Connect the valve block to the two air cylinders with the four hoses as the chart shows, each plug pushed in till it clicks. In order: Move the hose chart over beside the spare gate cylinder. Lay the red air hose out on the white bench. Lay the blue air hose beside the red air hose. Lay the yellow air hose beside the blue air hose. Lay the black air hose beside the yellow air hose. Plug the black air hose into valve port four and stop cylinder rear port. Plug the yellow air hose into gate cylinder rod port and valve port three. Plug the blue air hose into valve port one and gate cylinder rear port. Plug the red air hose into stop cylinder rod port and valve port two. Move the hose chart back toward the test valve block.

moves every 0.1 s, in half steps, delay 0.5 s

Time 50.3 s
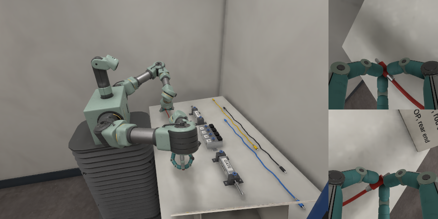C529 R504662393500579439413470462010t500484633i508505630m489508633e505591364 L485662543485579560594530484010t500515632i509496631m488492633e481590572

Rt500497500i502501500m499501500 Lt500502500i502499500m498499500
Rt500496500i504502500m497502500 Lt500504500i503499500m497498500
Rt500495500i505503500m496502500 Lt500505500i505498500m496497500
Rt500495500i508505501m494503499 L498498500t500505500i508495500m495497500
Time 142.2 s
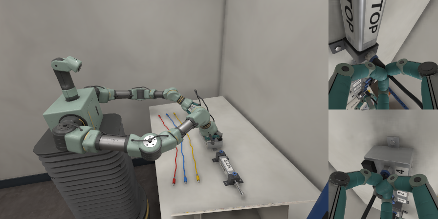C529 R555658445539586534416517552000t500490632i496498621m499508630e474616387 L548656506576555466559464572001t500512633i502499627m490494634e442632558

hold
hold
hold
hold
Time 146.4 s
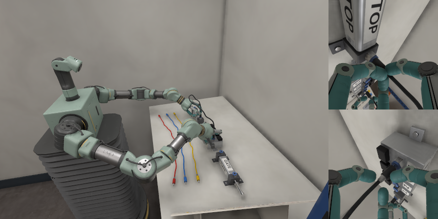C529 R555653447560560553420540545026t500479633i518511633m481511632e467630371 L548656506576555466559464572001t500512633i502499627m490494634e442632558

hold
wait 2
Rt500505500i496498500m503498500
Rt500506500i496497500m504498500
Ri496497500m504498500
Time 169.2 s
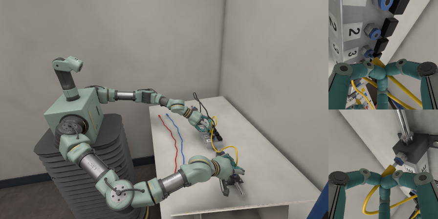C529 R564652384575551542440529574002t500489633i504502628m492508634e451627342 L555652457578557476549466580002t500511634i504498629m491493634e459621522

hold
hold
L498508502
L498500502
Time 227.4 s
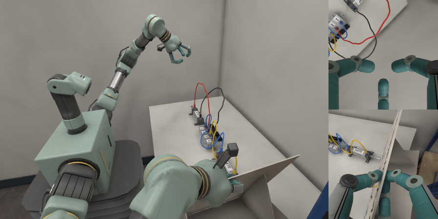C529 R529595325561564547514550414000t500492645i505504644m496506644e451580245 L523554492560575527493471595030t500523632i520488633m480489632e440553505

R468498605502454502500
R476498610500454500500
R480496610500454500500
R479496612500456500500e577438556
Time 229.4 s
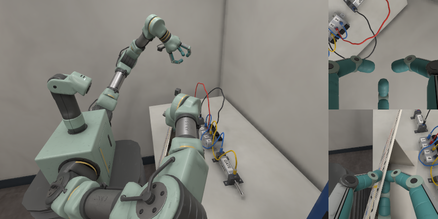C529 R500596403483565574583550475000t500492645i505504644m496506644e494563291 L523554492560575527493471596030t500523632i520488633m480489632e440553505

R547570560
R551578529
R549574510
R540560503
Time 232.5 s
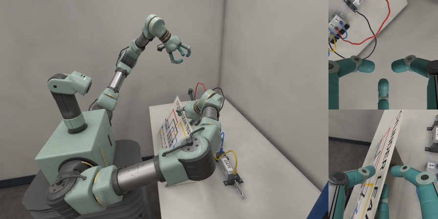C529 R514614438462565566587550501030t500477646i520511647m480512646e510580333 L523554492560575527493471596030t500523632i520488633m480489632e440553505

R460416438t500493500i507504500m494503500
R452426437m494503500
R453440445
R461450457
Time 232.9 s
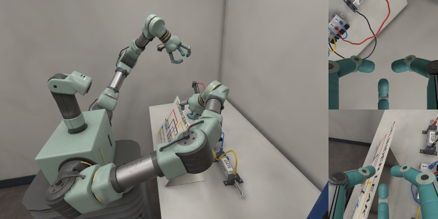C529 R519603437462565566587550501030t500477646i520511647m480512646e509576335 L523554493560575527493471596030t500523632i520488633m480489632e440553505

R474468470
hold
hold
hold
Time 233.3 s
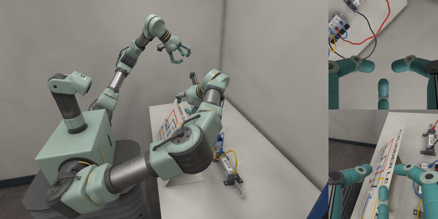C529 R514589427462564567587550501044t500470646i526515647m474515646e505566326 L523554492560575527493471596030t500523632i520488633m480489632e440553505

hold
hold
hold
hold
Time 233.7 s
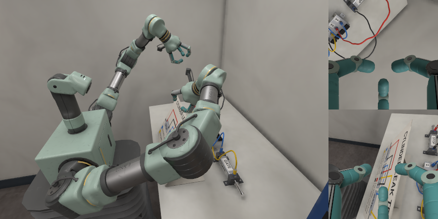C529 R511586424462565566587550501045t500470646i527515647m474515646e504564322 L523554493560575527493471596030t500523632i520488633m480489632e440553505

hold
hold
hold
hold
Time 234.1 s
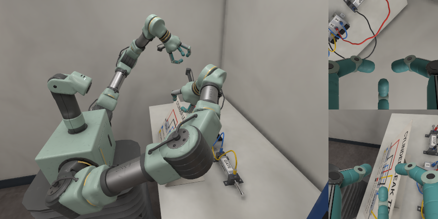C529 R511586424462565566587550501045t500470646i527515647m474515646e504564322 L523554493560575527493471596030t500523632i520488633m480489632e440553505

hold
hold
hold
hold
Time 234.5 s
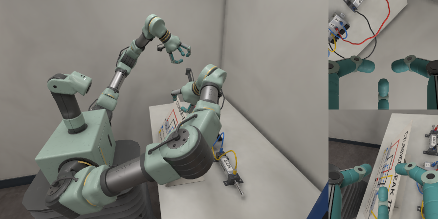C529 R511586424462565566587550501045t500470646i527515647m474515646e504564322 L523554492560575527493471596030t500523632i520488633m480489632e440553505

done
